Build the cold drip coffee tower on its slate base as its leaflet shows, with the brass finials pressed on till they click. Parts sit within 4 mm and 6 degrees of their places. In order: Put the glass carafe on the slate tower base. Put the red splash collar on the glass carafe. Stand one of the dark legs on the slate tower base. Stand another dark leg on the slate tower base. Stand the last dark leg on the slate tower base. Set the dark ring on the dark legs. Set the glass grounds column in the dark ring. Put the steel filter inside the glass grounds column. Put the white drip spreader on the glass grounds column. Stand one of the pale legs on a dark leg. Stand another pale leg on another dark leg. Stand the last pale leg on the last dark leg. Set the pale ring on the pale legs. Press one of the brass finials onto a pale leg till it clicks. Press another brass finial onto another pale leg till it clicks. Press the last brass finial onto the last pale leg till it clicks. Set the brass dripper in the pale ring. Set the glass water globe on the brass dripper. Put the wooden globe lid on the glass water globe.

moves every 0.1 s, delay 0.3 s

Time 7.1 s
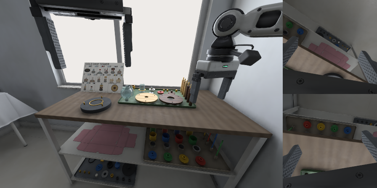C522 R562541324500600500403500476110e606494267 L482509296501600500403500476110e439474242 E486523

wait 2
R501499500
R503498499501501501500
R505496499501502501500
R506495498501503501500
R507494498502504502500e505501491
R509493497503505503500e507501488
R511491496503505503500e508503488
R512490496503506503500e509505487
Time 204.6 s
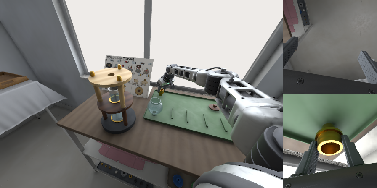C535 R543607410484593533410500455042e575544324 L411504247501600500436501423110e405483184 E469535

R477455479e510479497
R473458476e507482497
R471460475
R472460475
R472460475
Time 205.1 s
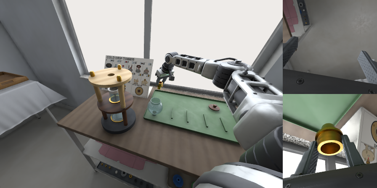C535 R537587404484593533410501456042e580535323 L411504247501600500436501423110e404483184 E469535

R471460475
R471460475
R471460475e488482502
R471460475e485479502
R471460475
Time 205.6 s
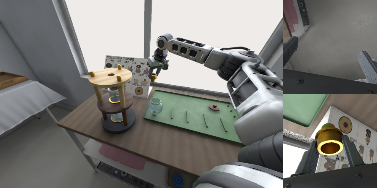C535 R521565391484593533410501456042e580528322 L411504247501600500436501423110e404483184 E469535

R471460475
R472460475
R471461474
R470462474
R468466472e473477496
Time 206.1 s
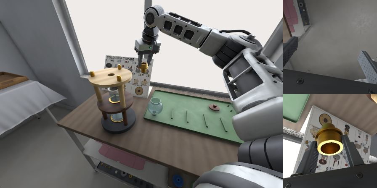C535 R506543377484593533410501456042e572517323 L411504247501600500436501423110e405483184 E469535

R465473469e473478495
R463485468e473485496 L500500500
R463498468e475492498
R468510472e480498500
R474517477e486502501
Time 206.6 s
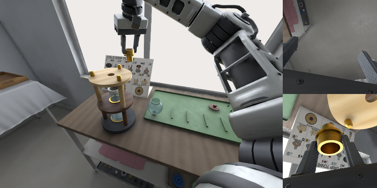C535 R488524362484593533410501456042e558506322 L411504247501600500436501423110e405483184 E469535

R481517483
R487513488
R494506494
hold
R500500500
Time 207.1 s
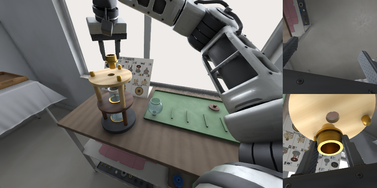C535 R472529348484593533410501456042e548505322 L411504247501600500436501423110e405483184 E469535

hold
hold
R500504500
R500508500
R500509500
R500507500
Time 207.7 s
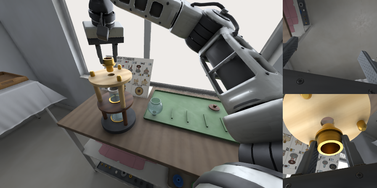C535 R471531346484593533410500456042e547505322 L411504247501600500436501423110e405483184 E469535

R500506500
R501505500
R501504500
R500503500
hold
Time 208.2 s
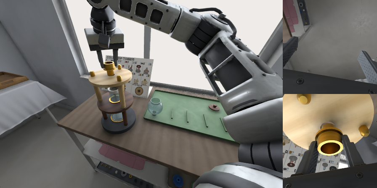C535 R471536346484593533410500456042e548507323 L411504247501600500436501423110e405483184 E469535

hold
hold
R500508499
R501516499
R501514499
R500508499500500500517
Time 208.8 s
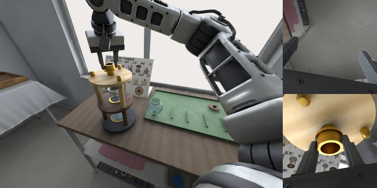C535 R471537347484593533410500456042e548508323 L411504247501600500436501423110e405483184 E469535

hold
hold
hold
R500498501
R500489500
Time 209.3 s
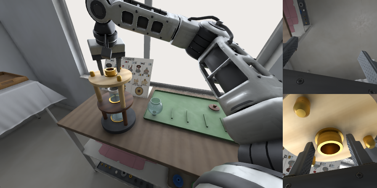C534 R471542346484593533410501456059e549511324 L411504247501600500436501423110e405483184 E469535

R503479500
R519477501500497500500e516490496
R537481503500494500500
R549492504500493500500
R553503504500493500521
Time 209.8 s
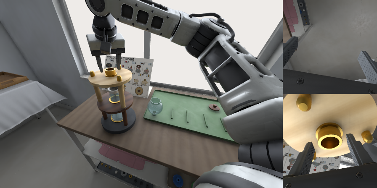C535 R471538346484593533410500456059e549509324 L411504247501600500436501423110e405483184 E469535

R553512504500493500500
R552518504500492500500
R547527504499492499500
R540535503499493499500e542522484
R533542502500493499500
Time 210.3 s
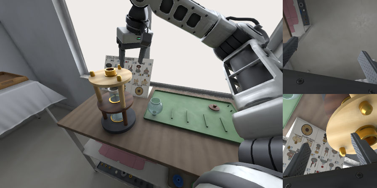C535 R496535348479593531417500445080e573513322 L411504247501600500436501423110e404483184 E469535

R529546502500492500500
R527549502500492500500
R526549502500493500500
R524545501500494500500
R521540501500494500500
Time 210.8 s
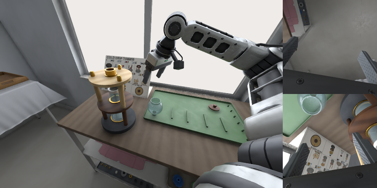C534 R517555350476593528426501433080e596527313 L411504247501600500436501423110e404483184 E469535

R517532501500495500500
R513523501500496500500
R507512500
hold
R500500500
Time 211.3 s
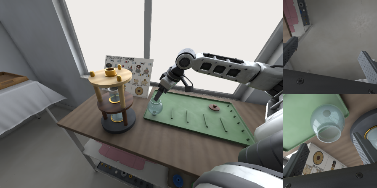C535 R529578350472593525434501424080e608535302 L411504247501600500436501423110e404483184 E469535

hold
R498501501
R491508506
R485516512
R485519512
R488517509
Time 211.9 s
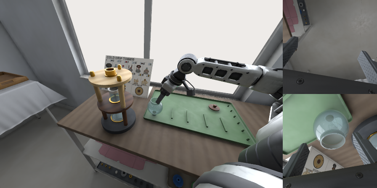C534 R531581350472593524436501423080e609536301 L411504247501600500436501423110e404483184 E469535

R493512505
R497507503500500500500
R499503501
hold
hold
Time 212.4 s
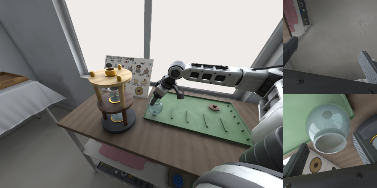C535 R525590355472593524436501423080e603536307 L411504247501600500436501423110e405483184 E469535

R500500500500500500465
hold
hold
hold
R500498500
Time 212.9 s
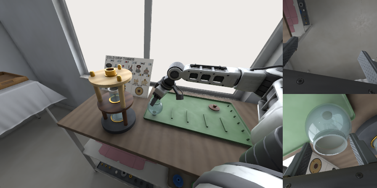C535 R524591356472593524436500423057e603537307 L411504247501600500436501423110e404483184 E469535

R500486500
R500470500
R500457500e498490500
R500449500e496488503
R500445500e493487505
R500446500
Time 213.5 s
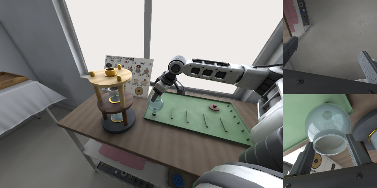C535 R524582356472593524436500423056e603536307 L411504247501600500436501423110e404483184 E469535

R500446500
R500446500
R499446500
R499447500500499500500
R498447500500497500500e483476507
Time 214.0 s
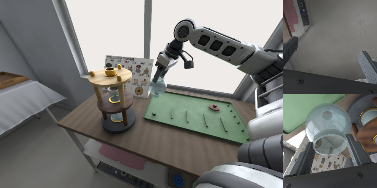C535 R524553356472593524436500423056e599529310 L411504247501600500436501423110e405483184 E469535

R495448499500496500500
R482453497501496500500
R468462494501496500500
R458470492500496500500
R453476492500496500500
